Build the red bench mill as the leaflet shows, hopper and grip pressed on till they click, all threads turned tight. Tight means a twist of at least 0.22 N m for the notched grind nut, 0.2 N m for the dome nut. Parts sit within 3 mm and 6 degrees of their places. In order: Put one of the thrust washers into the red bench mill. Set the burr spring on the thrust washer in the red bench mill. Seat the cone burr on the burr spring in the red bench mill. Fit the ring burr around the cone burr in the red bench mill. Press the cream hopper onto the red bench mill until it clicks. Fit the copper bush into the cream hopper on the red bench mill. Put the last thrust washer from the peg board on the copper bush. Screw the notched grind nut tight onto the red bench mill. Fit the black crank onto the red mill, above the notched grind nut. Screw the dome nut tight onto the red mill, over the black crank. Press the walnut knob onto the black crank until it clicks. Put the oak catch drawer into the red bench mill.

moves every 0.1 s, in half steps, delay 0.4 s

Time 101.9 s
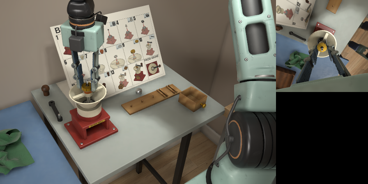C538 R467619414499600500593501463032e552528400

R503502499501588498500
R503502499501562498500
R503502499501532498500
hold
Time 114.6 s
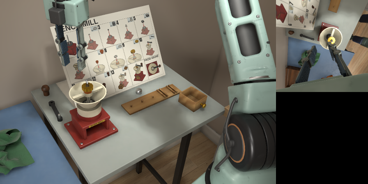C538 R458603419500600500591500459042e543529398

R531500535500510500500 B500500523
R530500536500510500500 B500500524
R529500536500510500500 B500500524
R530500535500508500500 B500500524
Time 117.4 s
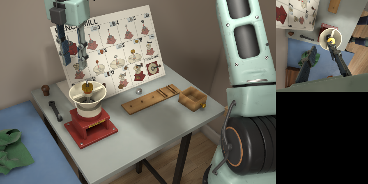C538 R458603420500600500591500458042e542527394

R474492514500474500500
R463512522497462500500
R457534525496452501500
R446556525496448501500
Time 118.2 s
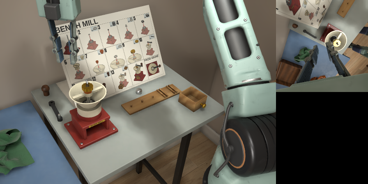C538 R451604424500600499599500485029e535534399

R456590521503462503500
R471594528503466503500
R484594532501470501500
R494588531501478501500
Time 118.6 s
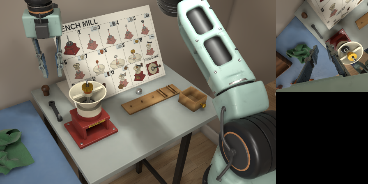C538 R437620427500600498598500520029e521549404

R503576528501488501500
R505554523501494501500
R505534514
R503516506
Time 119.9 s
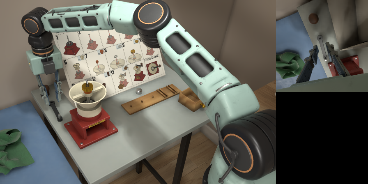C538 R431654438500600500586500551029e513571410

R500520500
R501510501
hold
R500500500
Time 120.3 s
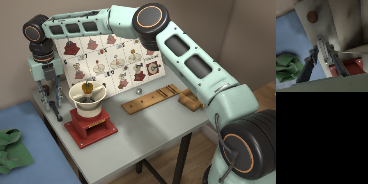C538 R431660438500600500586500550029e513573410

hold
R500500500500500500478
hold
hold
hold
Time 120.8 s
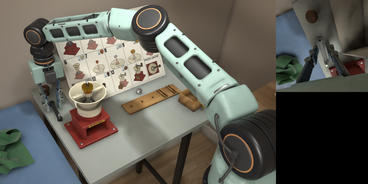C538 R431662438500600500586500550029e513575410

hold
hold
R500498500
R500488500
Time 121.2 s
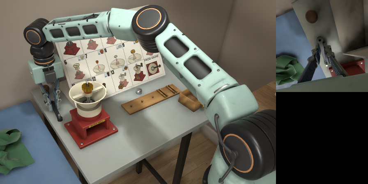C538 R431662438500600500586500550013e513575410

R500476500
R501466499501490499500
R501460496501478499500
R504446493500460497500
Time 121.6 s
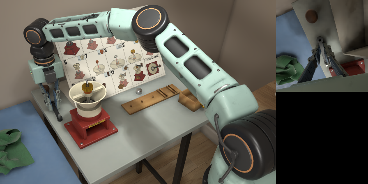C538 R431662438500600500586500550013e513574410

R507428490499442496500
R510414487499428496500
R513404487500422497500
R519400485503422503500
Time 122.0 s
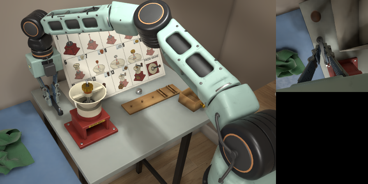C538 R431654437501600501580499560013e513571410

R526402480506426509500
R538410476506428509500
R550420471501430504500
R564432465494432497500
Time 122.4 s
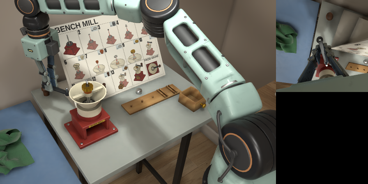C538 R434634434501600502536498593013e516563409

R577442464492434491500
R587456466492444491500
R589472468494458491500
R589488471499472493500
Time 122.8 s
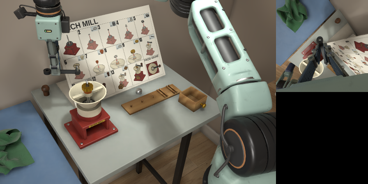C538 R443615428494600505482494598013e532550410

R579504475499484496500
R557512484
R533512490
R513508496
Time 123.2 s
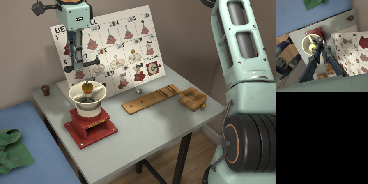C538 R462607421498600500446499584013e548544410

hold
hold
R501506501499502499500
R503512500497502497500
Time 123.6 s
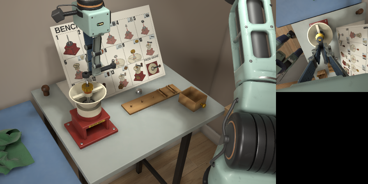C538 R473609418500600500442500582013e560541409

R500514500
R500514500
R500514500
R503516500
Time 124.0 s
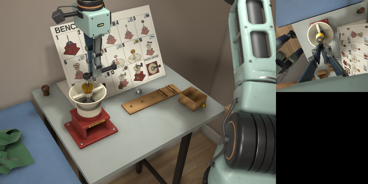C538 R473610418500600499443501582013e560542409

R500516500
R500516500
R500514500
R500512500
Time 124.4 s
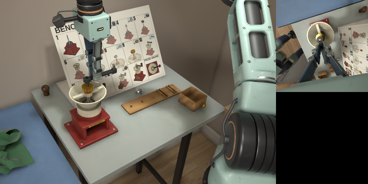C538 R473613418501600498443502582013e560543410

R500506500
hold
hold
R500500500500500500527
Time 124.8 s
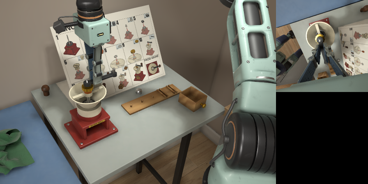C538 R473616418501600499443502582013e560544411

hold
hold
hold
hold
hold
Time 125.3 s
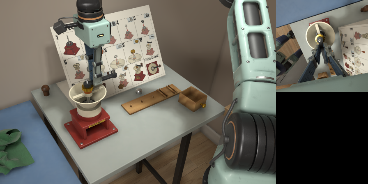C538 R473617418501600498443502582016e560544411

R500494500
R501480501
R501458501
R501434501
R504430507500498500500
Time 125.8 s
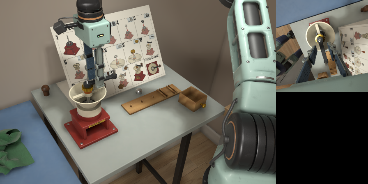C538 R473617418501600498443502582040e560544411

R515448519500494500500
R529478539500486500500
R545508560500478500500e534526517
R554528573500472500500
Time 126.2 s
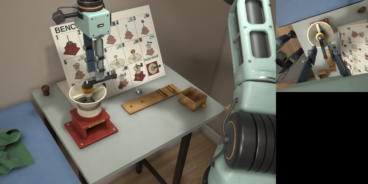C538 R473608418501600498443502582040e560541409

R558534580500468500500
R558536580501468501500
R559540580501470501500
R559546577500470500500
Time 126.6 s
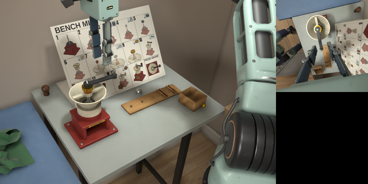C538 R479602426501600499435501576040e564542409

R556556574501472499500
R547568566503474500500e531550517
R540578556503478500500e527550516
R533588546503482500500e518528507
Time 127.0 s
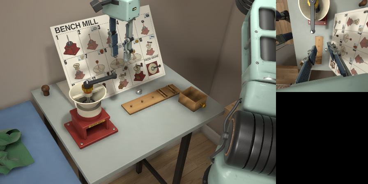C538 R493610444500600499419501558040e574550413

R525596534501486501500e513520504
R518598521500492500500e504514504
R510596513500496500500e500516506
R503576503503498500500e496506504
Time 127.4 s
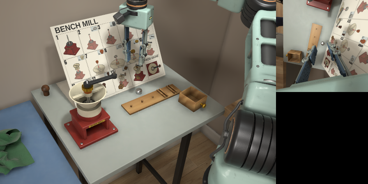C538 R504625458500600499409501541040e580561417

R501550499e494496500
R501526499
R500510500
hold
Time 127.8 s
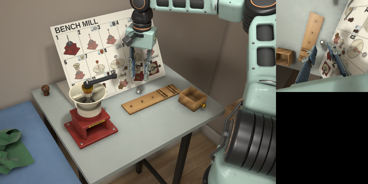C538 R508646464500600499406501534040e581565418

hold
R501506504500496500500
R503516509500492500500
R501528507500492500500e493506504
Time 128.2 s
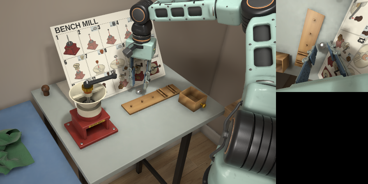C538 R508654464500600500406500534040e581565419

R501534504500494500500e487496501
R500530503e490498501
R500520500e497506503
R500510500e501504501
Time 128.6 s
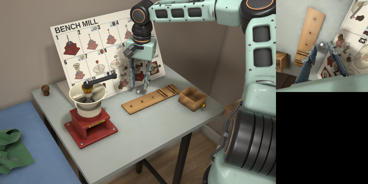C538 R508655465500600500405500531040e581566419

R500508500e501504501
Re501504501
hold
R500508500499500501490
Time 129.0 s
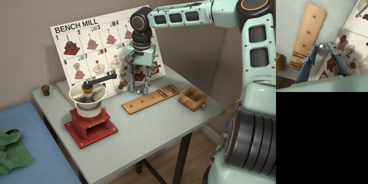C538 R508661466500600500404500528040e579566420

hold
hold
R497508500501500501500
hold
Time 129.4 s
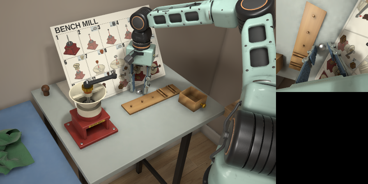C538 R508661466501600500404501528040e578566420

hold
R499496499501500501506
R497488500501494501500
R499486501500466503500
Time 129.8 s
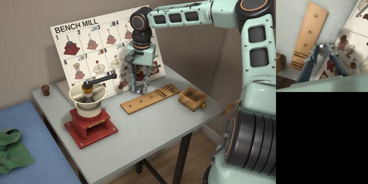C538 R509661466501600499404501528030e578567420

R501494501499434501500
R501502501500418500500e499496499
R500502500500416500500
R499504499500430500500
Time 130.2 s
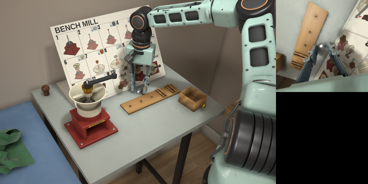C538 R508660466500600500404500527036e579566420

R500512500500450500500
R500512500500474500500
R500510500
hold
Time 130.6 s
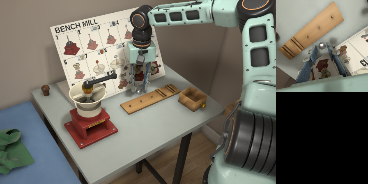C538 R508659466500600500404500471036e579566420

R500502500
hold
hold
R500500500500500500480
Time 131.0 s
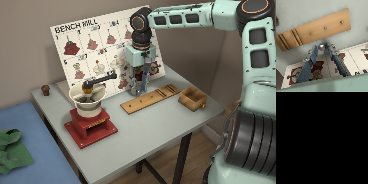C538 R508662466500600500414500449036e580569420

hold
hold
hold
hold
hold
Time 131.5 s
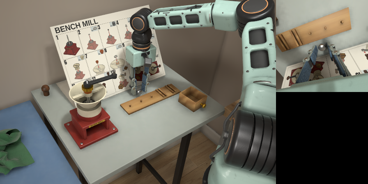C538 R508662466500600500414500449034e580569420

R500498500
R500488500
R499472499
R492454491500498500500
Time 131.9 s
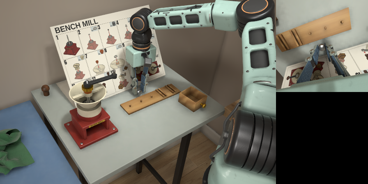C538 R508662466500600500414500449024e580569420

R485440481499494499500
R473426470497492500500
R464416460497490500500
R458410457496488499500
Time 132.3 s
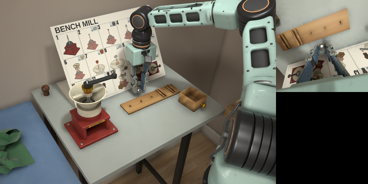C538 R508659466500600500414500449024e580568420

R458412457494486500500
R455416457497480503500
R454418453499474504500
R448420447500470506500
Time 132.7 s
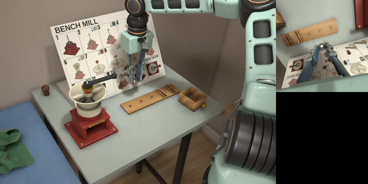C538 R503643459500600499417499444024e578559417

R444426446500470506500
R441436440500474500500
R439444434501480496500
R441456426503484494500
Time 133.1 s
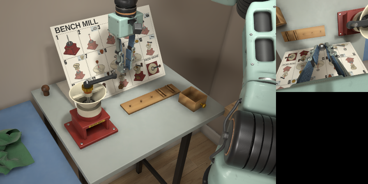C538 R493624449499600497426497432024e573551414

R446466419503484497500
R454490419503488500500
R463510425501492501500
R475518446
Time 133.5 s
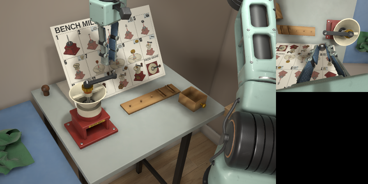C538 R480609436499600498441498419024e564545412

R486516469
R493510487
hold
R500500500
